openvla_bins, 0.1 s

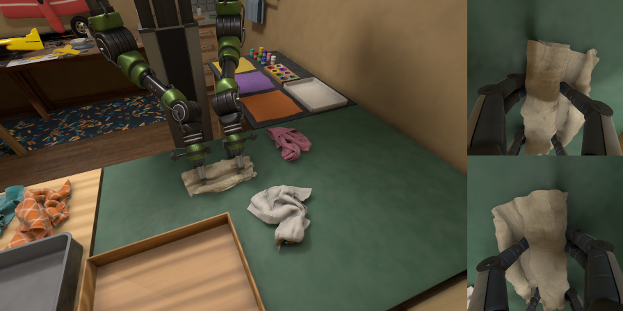R -117 71 769, 4 71 70, -32 -65 69, 43, tips 0 -31 145, 12 30 147, -12 29 147. L 9 36 798, 4 72 70, 34 65 -68, 40, tips 0 29 145, 12 -27 146, -12 -29 147. Base. Camera 600, -4 -71 -70

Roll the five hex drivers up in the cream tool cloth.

128 128 128 128 128 128 38 128 128 128 128 128 128 128 128 128 128 128 128 128 128 128 39 128 130 128 128 128 128 128 128 128 128 128 128
